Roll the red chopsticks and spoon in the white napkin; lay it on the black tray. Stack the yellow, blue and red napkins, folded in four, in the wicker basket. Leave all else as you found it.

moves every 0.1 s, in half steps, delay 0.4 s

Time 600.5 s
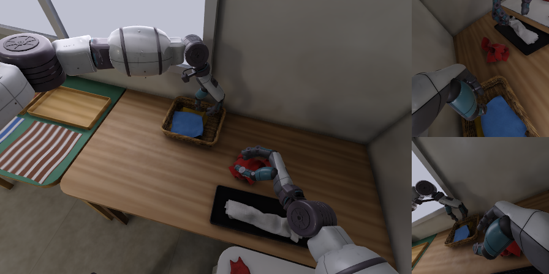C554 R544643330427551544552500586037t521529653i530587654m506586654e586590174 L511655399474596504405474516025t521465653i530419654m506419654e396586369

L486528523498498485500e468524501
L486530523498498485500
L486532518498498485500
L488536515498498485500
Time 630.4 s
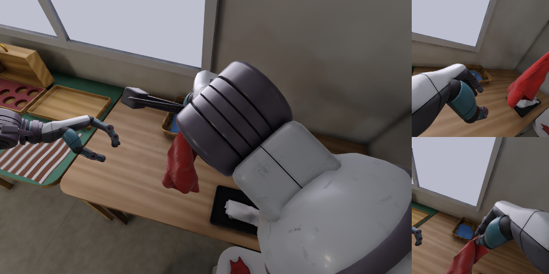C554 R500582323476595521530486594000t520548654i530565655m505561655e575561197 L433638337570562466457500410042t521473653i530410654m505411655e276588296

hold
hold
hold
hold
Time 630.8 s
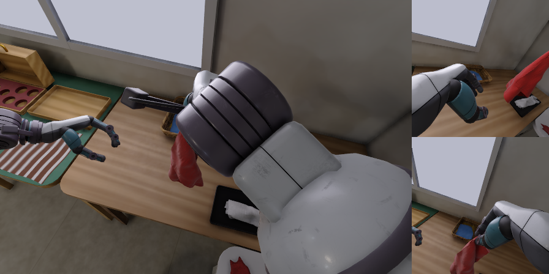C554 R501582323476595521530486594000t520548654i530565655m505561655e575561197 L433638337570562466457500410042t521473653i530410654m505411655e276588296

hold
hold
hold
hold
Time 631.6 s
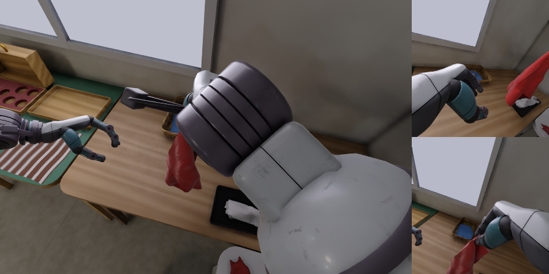C554 R500582323476595521530486594000t520548654i530565655m505561655e575561197 L433638337570562466457500410042t521473653i530410654m505411655e276588296

hold
hold
hold
hold
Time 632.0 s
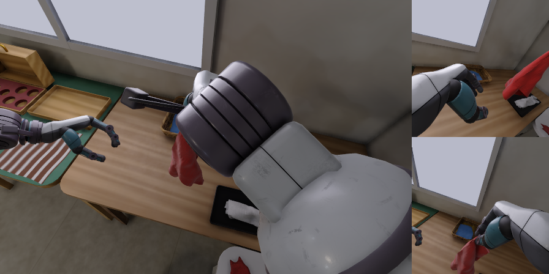C554 R500582323476595521530486594000t520548654i530565655m505561655e575561197 L433638337570562466457500410042t521473653i530410654m505411655e276588296

hold
hold
hold
hold
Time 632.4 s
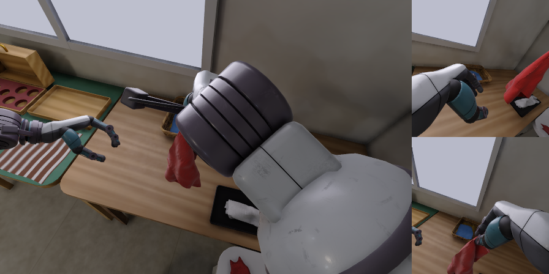C554 R500582323476595521530486594000t520548654i530565655m505561655e575561197 L433638337570562466457500410042t521473653i530410654m505411655e276588296

hold
hold
hold
hold
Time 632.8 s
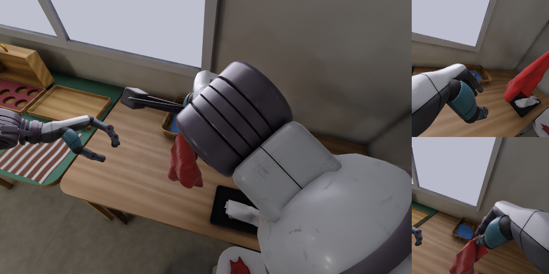C554 R500582323476595521530486594000t520548654i530565655m505561655e575561197 L433638337570562466457500410042t521473653i530410654m505411655e276588296

hold
hold
hold
hold
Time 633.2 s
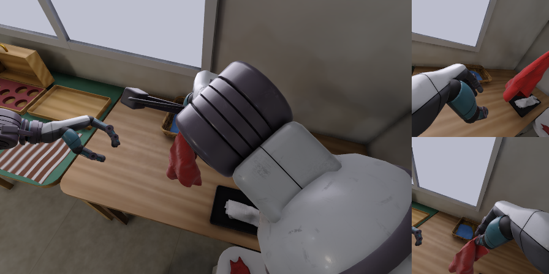C554 R500582323476595521530486594000t520548654i530565655m505561655e575561197 L433638337570562466457500410042t521473653i530410654m505411655e276588296

hold
hold
hold
hold
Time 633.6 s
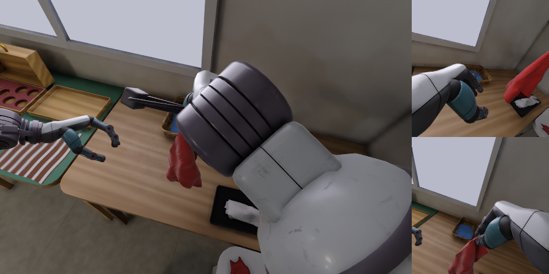C554 R500582323476595521530486594000t520548654i530565655m505561655e575561197 L433638337570562466457500410042t521473653i530410654m505411655e276588296

hold
hold
hold
hold
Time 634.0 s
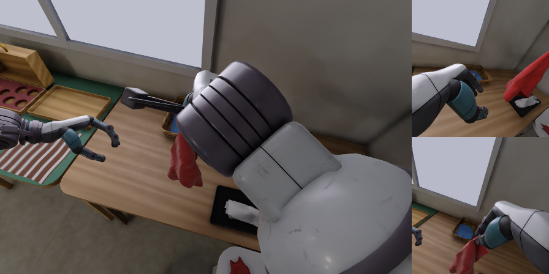C554 R500582323476595521530486594000t520548654i530565655m505561655e575561197 L433638337570562466457500410042t521473653i530410654m505411655e276588296

hold
hold
hold
hold
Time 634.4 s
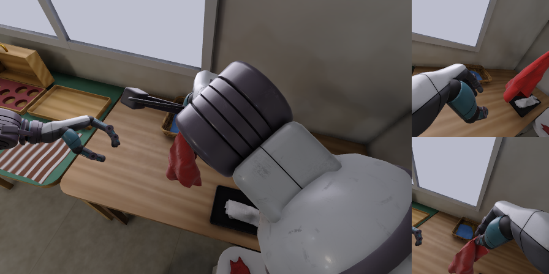C554 R500582323476595521530486594000t520548654i530565655m505561655e575561197 L433638337570562466457500410042t521473653i530410654m505411655e276588296

hold
hold
hold
R498500501501496494500 L504498500499500498500t500504500i500497500m500497500
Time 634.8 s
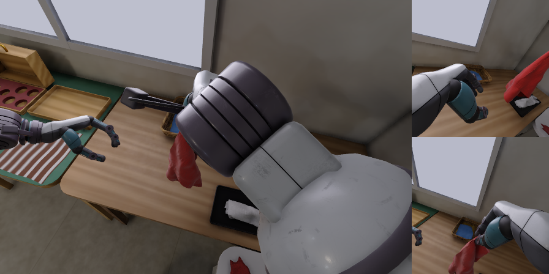C554 R500582323476595521530486594000t520548654i530565655m505561655e575561197 L433638337570562466457500410042t521473653i530410654m505411655e276588296

R497500502500492488500 L508496498498498497500m500496500
R495502503499488487500 L510496496497498495500
R495502503501488486500 L508496498499498494500
R495500503501488486500 L509496499499498494500
R495500503499488484500 L512494497497498495500
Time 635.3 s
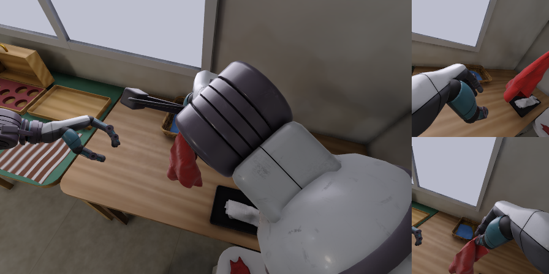C554 R500582323477595522529486595000t520548654i530565655m505561655e575561197 L433638337571562466457500410043t521473653i530410654m505410655e276588296

R495502503499488484500 L511496495497498495500
R495502503501488483500 L511496495498498492500
R493502504500486481500 L512496497498498492500
R493502504500484481500 L512494497498498492500
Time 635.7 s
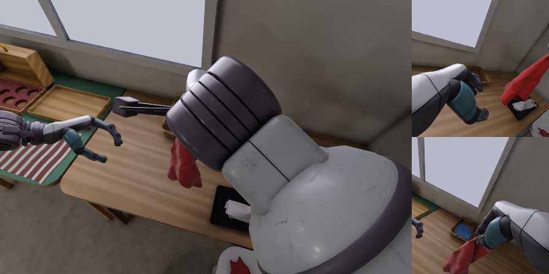C554 R500583324485597520519483597000t520548654i530565655m505561655e574560200 L435637337574559466458501409049t521476653i530407654m505407655e276589297

R493502504500484481500 L512494497496498493500
R495502503500486481500e494482509 L514494496496498493500
R495502503499486479500 L514492496498498492500
R493502504501484478500 L514494496498498492500
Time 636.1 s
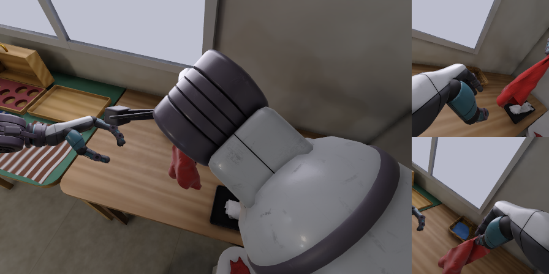C554 R499583324496598519508481598000t520548654i530565655m505561655e573558202 L438636336577554466459501409049t521477653i530407654m505407655e277590298

R492504502500484481500 L512494497498498492500
R495502503500484481500 L512494497496498493500
R495502503500486481500 L512494497496498493500
R494502501501486483500 L514494496498498492500
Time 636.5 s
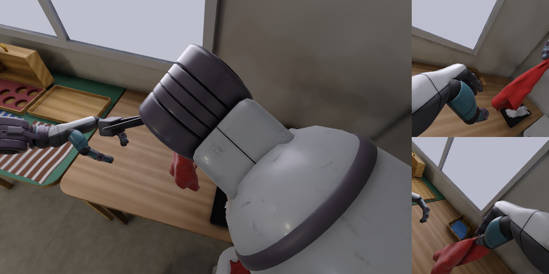C554 R498584325508598519494481598000t520548654i530565655m505561655e572555205 L441634335580550466460501408049t521477653i530407654m505407655e279591299

R492502502499486484500 L512494497499496494500
R495502503499488484500 L510496496497496495500
R495502503501488486500 L510496496497498495500
R497504502501490486500 L511496498499498494500
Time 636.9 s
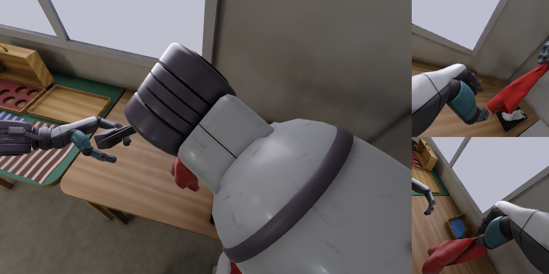C554 R498584326520596521481483597000t520548654i530565655m505561655e570554207 L444633334583545466462500408049t521477653i530407654m505407655e280594300

R497504502501490486500 L511494498499498494500
R496504500499490487500 L508496498497498495500
R496500500500494493500
R498500501501498497500
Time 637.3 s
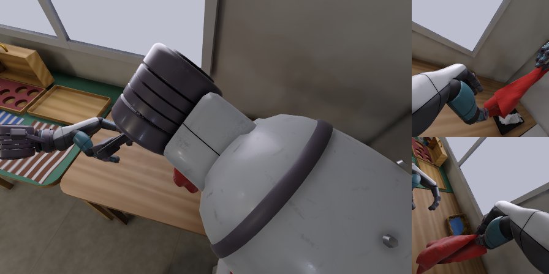C554 R497584327529593523470486594000t520548654i530565655m505561655e569553209 L446632334585541467463500407049t521477653i530407654m505407655e281597300

L500500500
hold
hold
hold
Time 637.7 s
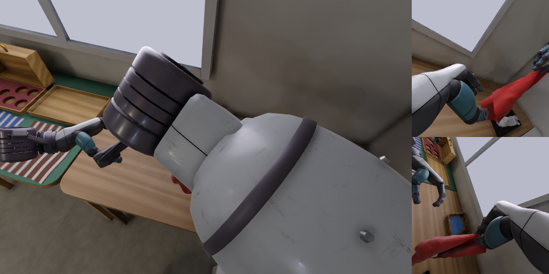C554 R496585327535590525463489592000t520548654i530565655m505561655e569552210 L448631333587537467464500407049t521477653i530407654m505407655e281599301

hold
hold
hold
hold
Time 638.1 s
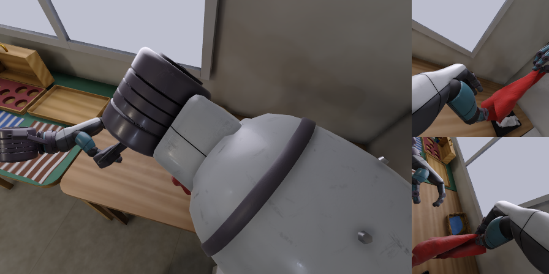C554 R496585327536590526463489592000t520548654i530565655m505561655e569552210 L448630333587537467465500406049t521477653i530407654m505407655e281599301

hold
hold
hold
hold
